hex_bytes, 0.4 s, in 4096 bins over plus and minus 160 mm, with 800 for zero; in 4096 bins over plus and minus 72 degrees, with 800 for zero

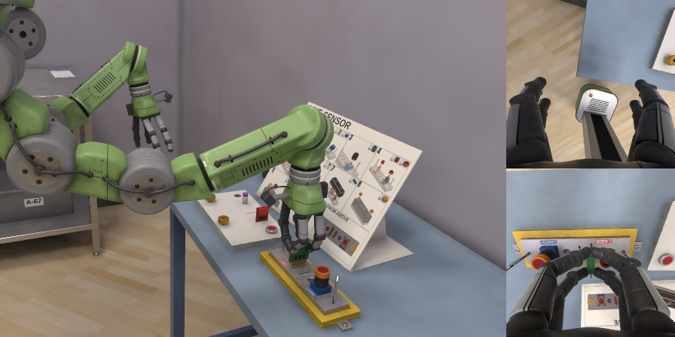R 127 520 872, 3 100 2, -44 0 90, 0, tips 19 -5 144, 18 6 145, -18 11 146, -18 -10 146. L -261 491 1346, 21 98 -3, 57 -15 -81, 126, tips 18 74 147, 18 -74 147, -18 -74 147, -18 74 147. Base. Camera 598, 2 38 93, 100 -6 0

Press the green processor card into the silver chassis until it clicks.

80280E818800800800FFF800800800800800800800800800800800800800800800800800800000800800800800800800800800800800800800800800800
